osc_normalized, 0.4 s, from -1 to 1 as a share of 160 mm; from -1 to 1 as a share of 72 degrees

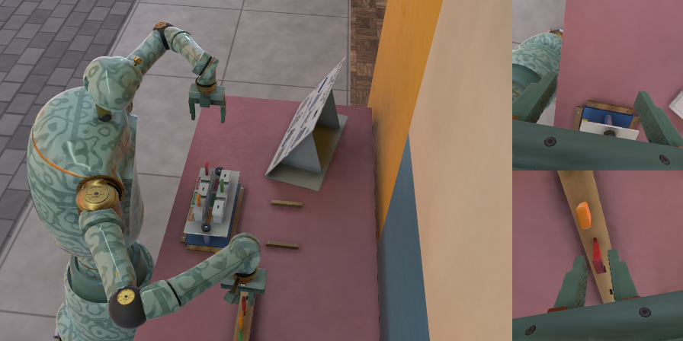R 450 -420 927, -1 0 -100, -97 25 1, 25. L 385 258 991, -1 1 -100, 98 -22 -1, 90. Base. Camera 386 -1251 2244, 8 70 -71, 100 -10 1

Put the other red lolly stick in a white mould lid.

[0.003, 0.000, -0.069, 0.000, 0.000, 0.000, 0.55, 0.000, 0.000, 0.000, 0.000, 0.000, 0.000, -0.63, 0.000, 0.000, 0.000]
